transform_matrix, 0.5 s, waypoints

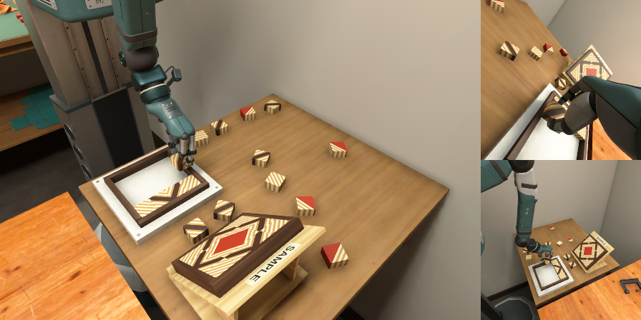R 423 -58 77, 0 -9 -100, 100 -7 0, 21, tips 15 22 124, 16 71 125, 6 45 65. Base. Camera 913 -381 575, -51 54 -67, 73 68 0
matrix: 0.072 0.997 -0.004 0.423 0.994 -0.072 -0.085 -0.058 -0.085 0.002 -0.996 0.077; gripper: 0.021; thumb: 0.015 0.022 0.124; index: 0.016 0.071 0.125; middle: 0.006 0.045 0.065
base: 0.000 0.000 0.000

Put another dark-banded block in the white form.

matrix: 0.077 0.997 -0.008 0.411 0.993 -0.078 -0.089 -0.069 -0.089 -0.001 -0.996 0.074; gripper: 0.006; thumb: 0.016 0.029 0.123; index: 0.016 0.064 0.124; middle: 0.006 0.045 0.064
base: -0.001 0.000 0.000
